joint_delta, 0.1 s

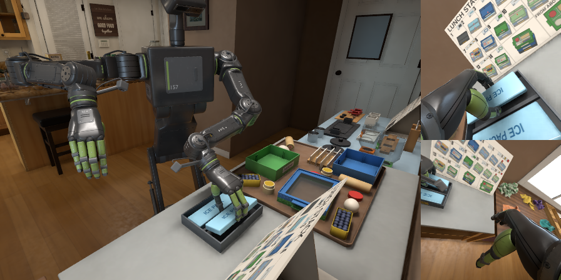R joints 101 81 -99 120 -109 65 -137, 443 -351 220, -7 1 -100, 100 0 -7, 96, tips 15 -12 123, 21 106 124, 4 106 125, -13 107 122, -28 104 102. L joints 60 -4 -84 64 7 -87 94, 589 -37 51, 24 13 -96, -89 -36 -27, 50, tips 16 -13 124, 24 -78 125, 7 -78 125, -10 -43 56, -22 -42 51. Torso joints 452. Base. Camera 1046 -307 512, -84 38 -40, 41 91 0

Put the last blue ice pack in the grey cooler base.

R500500500500500500500500 L490495494483492514508486t502470493i499517497m499513497r500500501l501501501
